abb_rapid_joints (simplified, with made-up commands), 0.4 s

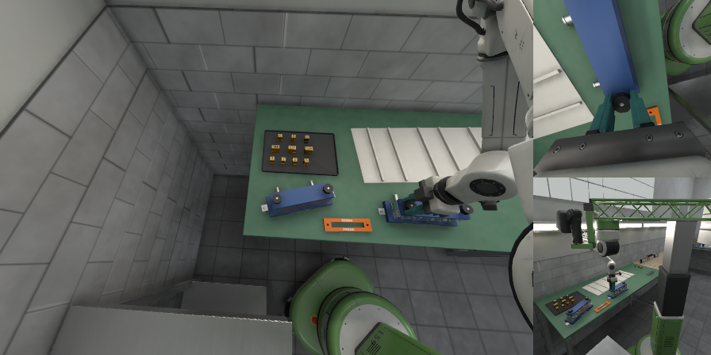R joints 47 96 138 119 -68 -46 144, 336 -289 938, 0 0 -100, -68 73 0, 29. Torso joints 587. Base. Head -37 66. Camera 490 159 1485, 33 -25 -91, -60 -80 0
MoveAbsJ [47.3,96.4,138.0,119.5,-68.1,-45.7,144.1], v10, fine, tool0;
g_MoveTo 29.2;
Set_torso [587.2];
Set_base [0.0,0.0,0.0];
Set_head [-37.1,65.9];

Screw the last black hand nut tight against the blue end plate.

MoveAbsJ [47.4,96.2,138.1,119.4,-67.9,-45.8,144.6], v10, fine, tool0;
g_MoveTo 39.8;
